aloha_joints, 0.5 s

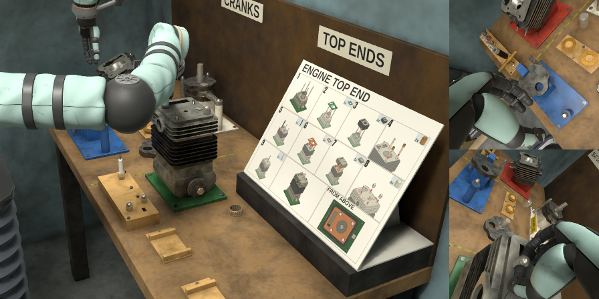R joints 83 46 -63 90 109 -69 12, 545 -34 993, 0 -1 -100, 40 91 -1, 3, tips 15 28 89, 16 51 91, 6 37 60. L joints 119 73 -104 112 -107 104 -67, 455 230 1047, -1 -42 -91, 0 -91 42, 32, tips 13 -16 105, 20 -61 105, 5 -62 105. Torso joints 239. Base. Camera 95 -1165 1477, 42 79 -44, 89 -46 2
[2.081, 1.282, -1.808, 1.951, -1.861, 1.817, -1.169, 0.40, 0.013, -0.016, 0.105, 0.020, -0.061, 0.105, 0.005, -0.062, 0.105, 1.455, 0.805, -1.103, 1.569, 1.904, -1.205, 0.205, 0.04, 0.015, 0.028, 0.089, 0.016, 0.051, 0.091, 0.006, 0.037, 0.060, 0.239, 0.000, 0.000, 0.000]

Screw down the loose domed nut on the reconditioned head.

[2.080, 1.280, -1.809, 1.948, -1.862, 1.817, -1.170, 0.40, 0.012, -0.016, 0.105, 0.020, -0.061, 0.106, 0.005, -0.062, 0.105, 1.684, 0.762, -1.390, 1.784, 1.479, -1.578, 1.900, 0.00, 0.016, 0.034, 0.087, 0.017, 0.043, 0.087, 0.006, 0.037, 0.056, 0.239, 0.000, 0.000, 0.000]
